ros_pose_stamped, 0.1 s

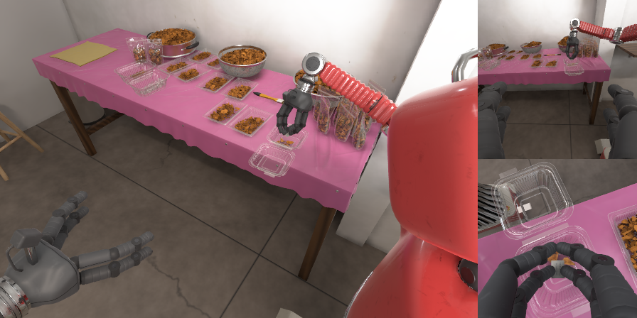R 482 -523 818, 11 40 -91, 95 -31 -2, 0, tips 18 -7 146, 18 6 146, -18 11 147, -18 -11 148. L 533 116 1008, 9 -96 -27, -99 -6 -11, 126, tips 18 74 147, 18 -74 147, -18 -74 147, -18 74 147. Camera 209 220 1414, 39 -61 -69, -84 -54 0
right_pose: {position: {x: 0.4816, y: -0.5228, z: 0.8179}, orientation: {x: -0.793, y: -0.571, z: -0.166, w: 0.131}}
right_gripper: {position: 0.0000}
right_thumb: {thumb_x: 0.0184, thumb_y: -0.0071, thumb_z: 0.1460}
right_index: {index_x: 0.0184, index_y: 0.0060, index_z: 0.1459}
right_middle: {middle_x: -0.0184, middle_y: 0.0114, middle_z: 0.1472}
right_ring: {ring_x: -0.0184, ring_y: -0.0109, ring_z: 0.1477}
left_pose: {position: {x: 0.5332, y: 0.1161, z: 1.0079}, orientation: {x: 0.559, y: -0.570, z: 0.467, w: 0.381}}
left_gripper: {position: 0.1261}
left_thumb: {thumb_x: 0.0184, thumb_y: 0.0740, thumb_z: 0.1466}
left_index: {index_x: 0.0184, index_y: -0.0741, index_z: 0.1465}
left_middle: {middle_x: -0.0184, middle_y: -0.0741, middle_z: 0.1465}
left_ring: {ring_x: -0.0184, ring_y: 0.0741, ring_z: 0.1465}

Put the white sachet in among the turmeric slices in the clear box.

right_pose: {position: {x: 0.4804, y: -0.5274, z: 0.8175}, orientation: {x: -0.748, y: -0.627, z: -0.159, w: 0.146}}
right_thumb: {thumb_x: 0.0184, thumb_y: -0.0048, thumb_z: 0.1452}
right_index: {index_x: 0.0184, index_y: 0.0026, index_z: 0.1443}
right_middle: {middle_x: -0.0184, middle_y: 0.0042, middle_z: 0.1446}
right_ring: {ring_x: -0.0184, ring_y: -0.0030, ring_z: 0.1447}
left_pose: {position: {x: 0.5334, y: 0.1161, z: 1.0077}, orientation: {x: 0.559, y: -0.570, z: 0.467, w: 0.381}}
